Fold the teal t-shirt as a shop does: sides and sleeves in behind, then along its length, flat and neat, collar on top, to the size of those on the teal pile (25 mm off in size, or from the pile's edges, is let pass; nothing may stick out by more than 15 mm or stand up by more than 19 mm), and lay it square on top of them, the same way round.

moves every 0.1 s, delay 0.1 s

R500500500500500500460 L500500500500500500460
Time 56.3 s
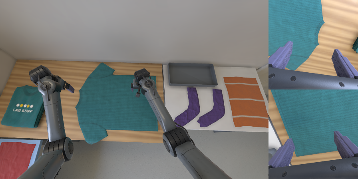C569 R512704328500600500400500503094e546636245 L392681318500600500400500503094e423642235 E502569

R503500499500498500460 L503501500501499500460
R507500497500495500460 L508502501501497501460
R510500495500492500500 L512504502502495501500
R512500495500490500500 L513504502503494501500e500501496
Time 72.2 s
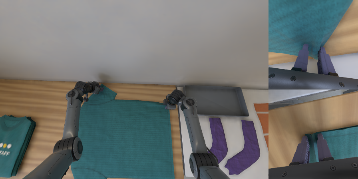C569 R563722303500600500496500400022e575646221 L437720338525591535419500558025e432643236 E502569

R500503498500500500503
L500502498500500500509
hold
hold
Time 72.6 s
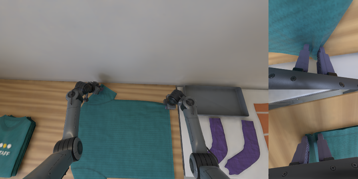C569 R563722304500600500496500400025e575646221 L437720338525590535419500558022e432644236 E502569

R500503498500500501497
hold
R500503498500500500500
R500503497500500500490 L501502498499500500490
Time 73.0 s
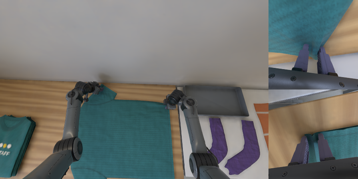C569 R563722304500600500496500400025e574646221 L437720338525590535419500558024e432644236 E502569

R500503495 L503502497
R500503494 L504502496
hold
hold
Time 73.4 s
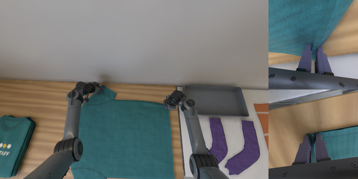C569 R563722303500600501496501400015e574646220 L438720338525591534419500558014e433644235 E502569

hold
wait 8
R500503494499500500492 L503502497500500500493
R500503492499500500492 L504502496500500500493
R500503493500500500492 L504502496500500500493
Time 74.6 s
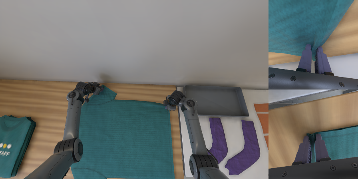C569 R563722302500600500496500400015e574647219 L439720337525590535419500558014e433644234 E502569

hold
hold
hold
hold
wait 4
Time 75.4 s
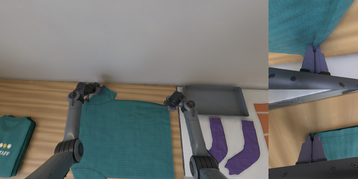C569 R563722301500600501496501400006e574647218 L439720337525590535419500558005e433644234 E502569

R500500498 L500496497
R500498497 L500489495
R500496497 L501486494500501501495
R500495498 L501486494501503501500
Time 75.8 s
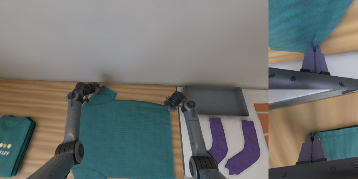C569 R563721300500600500496500400006e574647218 L439716335524591535419499559004e434645232 E502569

R500494498 L500485493502504501500
R500494497 L498484491502504501500
R500495496 L499484490503504502500
R500495496 L500484489503505502500
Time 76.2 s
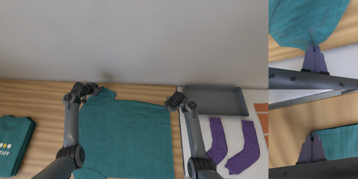C569 R563718299500600500496500400006e572647216 L439709332524590537423495563003e435647227 E502569

R500494495 L500483487503506502500
R499494495 L499482486503506502500
R500494495501500499500 L500482485504507502500
R500494495503500499500 L500483483504508503500e509503486
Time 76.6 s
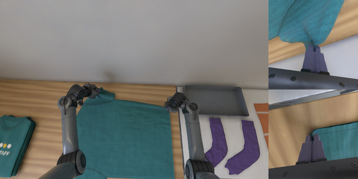C569 R563715297500600501496501400006e570648213 L439701325525589539429489570003e437648220 E502569

R500494494504500500500 L500483482504508503500
R500494493504500500500 L500483481505509503500
R500494493505500500500 L499482480505510504500
R500494493506500500500 L499483479505510504500
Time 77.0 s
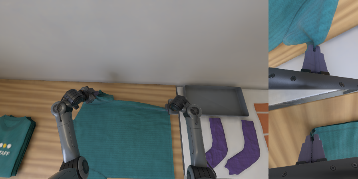C569 R562713294500600508496508400006e572648207 L439693317525587542440480578003e440649214 E502569

R501493493507500500500 L499483477506511504500
R500493493507500500500 L499484476506511504500e492500482
R500494492507500499500 L499485476506511504500e477499476
R500495492508500499500 L498485475507512504500e466497471
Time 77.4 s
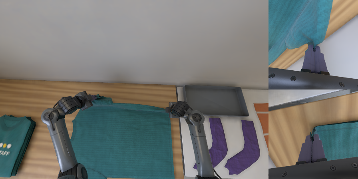C569 R563710291501598518496518402006e580647198 L438686306527585546455469584003e436649205 E502569

R500495491508500500500 L499486473507513504500e462494466
R499495490508500500500 L500487472507513504500e462490464
R499496491509500500500 L499489471507513505500e463486461
R499497491509500500500 L499492471507514505500e468483459
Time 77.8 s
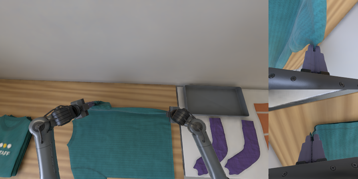C569 R562707287502595531496531405006e596641190 L438680294530582549475457587003e420645189 E502569

R499498491509499500500 L499498470508514505500e484483458
R499500490509499500500 L499504471508513504500
R500502490509500500500 L499509471507512504500
R500503490509500500500 L498511472507512505500
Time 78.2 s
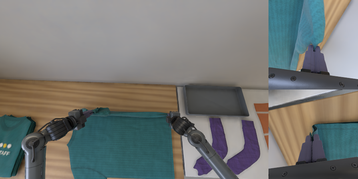C569 R562707283501590543497543410006e611632188 L437681281535578551496447584003e417638172 E502569

R500503491509500500500 L498512473508512505500
R501503492509500500500 L499513474507512505500
R501504492509501500500e506494498 L499515475507511505500
R500504493508501499500 L498515476507511504500e511488479
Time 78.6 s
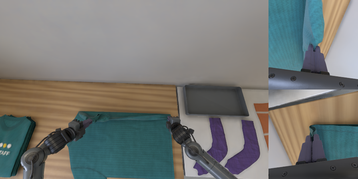C569 R562709279501585553497553416006e616628187 L437686271538576553513439578003e420633161 E502569

R500504493507500499500 L499516476506511504500e514492484
R500505493507500500500 L499516478505510504500e512493487
R501505493507500500500 L500517480505509504500
R499505494506500500500 L499518481505509504500
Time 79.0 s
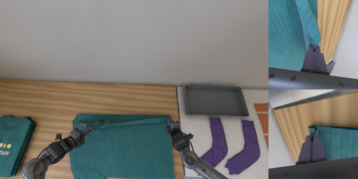C569 R562711276502578562497562422006e616628185 L436693260542573553528433569003e425628154 E502569

R499505494505500499500 L499517481504508503500
R500505495505501499500 L499517482504507503500
R500505495504501500500 L500517484504506503500
R500505495503500500500 L500517486503506502500
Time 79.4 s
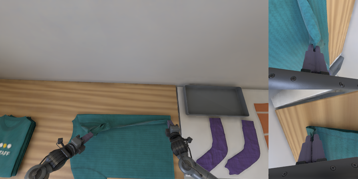C569 R562713273503573568497568427006e614629182 L436701252545572553539431561003e426625150 E502569

R500505495503500500500 L499517487503505502500
R500505496502500500500 L499516488502505502500
R500505496 L500516489502504502500
R500505498 L499515492502503502500e502502502
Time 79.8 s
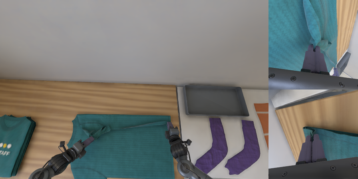C569 R562715271503571571497571430005e612629181 L436709246547571553546429554003e425624149 E502569

R500505498 L499515492501502501500
R500504498 L500514493
R500504498 L500513495
R500504499 L500512497
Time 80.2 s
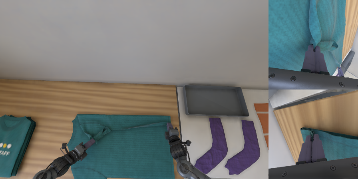C569 R562717270503571571497571429006e612630180 L436715243547571553547429552003e425625149 E502569

L500507498
hold
hold
L500500500
hold
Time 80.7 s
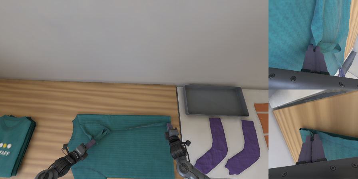C569 R562718270503571571497571429006e611630180 L436717243547571553547429552003e425625150 E502569

R500500500500500500514 L499500500500500500517
R500499500 L499499500
R500498500 L500498500
R500498500 L500498500
R500498500 L500498500
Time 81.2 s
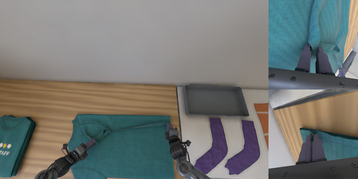C569 R562717270503571571497571429012e611630180 L436717243547571552547429552020e425625150 E502569

hold
R500500499 L500500499
R500500495 L499500495
R500500490 L499500491
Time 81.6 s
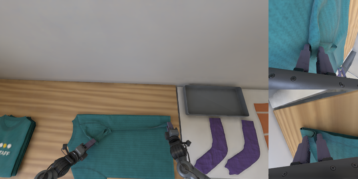C569 R562717270503571571497571429020e612630180 L436716242547571553548429552020e425625150 E502569

R499500486 L498500487
R499500484 L498500486
R499499484 L498499485
R500498485 L498498485
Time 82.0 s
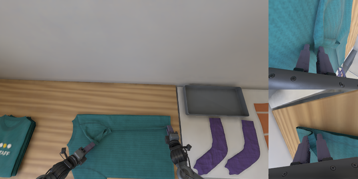C569 R561717263503571571497571429020e612628177 L435716236547571553548429552020e426621146 E502569

R500496485 L498496485e504492492
R500493485 L498493485e505491491
R499487486 L499487486
R499482488 L498482488
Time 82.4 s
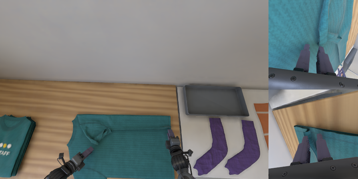C569 R561713256503571571497571429020e614625173 L434713229547571553548429552020e427617142 E502569

R499477491 L498477492
R500475495 L500475495
R501484498 L500484498
L500495500
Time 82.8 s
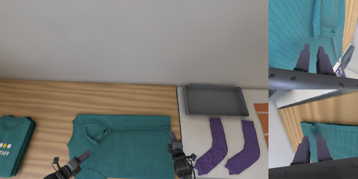C569 R561704253503571571497571429020e617621171 L433704227547571552548430553020e427611137 E502569

hold
hold
R500501501497500500480 L500501503497494499536
R500501503494500500500 L500501506495488497500
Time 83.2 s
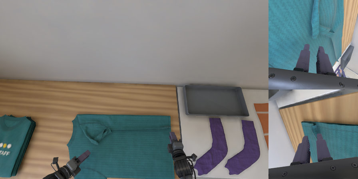C569 R561704254503572569497569428020e617621171 L433704227546571553545430555020e429611137 E502569

R500501505494500500500 L501500508494485497500
R500501504494500500500 L500500509494485498500e524504500
R500501504494500501500 L500501508494485498500
R501501505493500501500 L501501509494486497500
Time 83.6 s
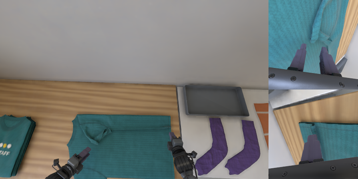C569 R561705255502578562497562422000e619621174 L433704231536575556528434570048e438612137 E502569

R500501505493500500500 L501501510494486497500
R499501505494500500500 L500501511494485498500
R500501505494500501500 L501501511494485498500
R501501506493500500500 L502501511494486497500
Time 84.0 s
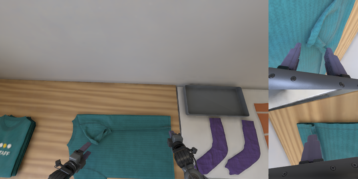C569 R561705258502584554496554416000e621621177 L434704235527579556508441580056e446614139 E502569

R500501507493500500500e505499512 L501501512494486497500
R499502506494500501500 L500501513494485498500e513505506
R501502506494500500500 L502501513494486498500e506503504
R500501506493499500500 L502501512494486498500e500504503
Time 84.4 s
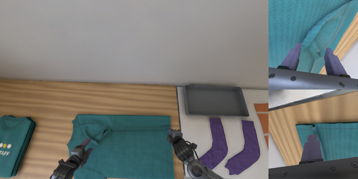C569 R561706260502589546497546411000e622621182 L435705241519583553488448585056e451616141 E502569

R498501508493499501500 L500502513494485498500e498504503
R500501507494500501500 L502502513494485497500e497506505
R500502506494500500500 L502501513494486497500e498508507
R500502506493500500500 L502502513493486498500e505510509
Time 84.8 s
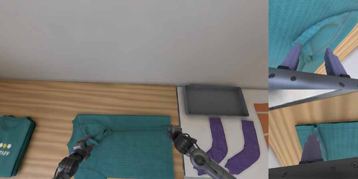C569 R561707264501593537497537407000e620624183 L435706247511587548467457584056e450619143 E502569

R499501508493500501500 L501502514494486498500e505511511
R501502507493500500500e479517499 L502502515494485497500e500511510
R500503506493500500500 L502502514494485498500e495512511
R499503508494500500500 L502502515494486498500e495513513
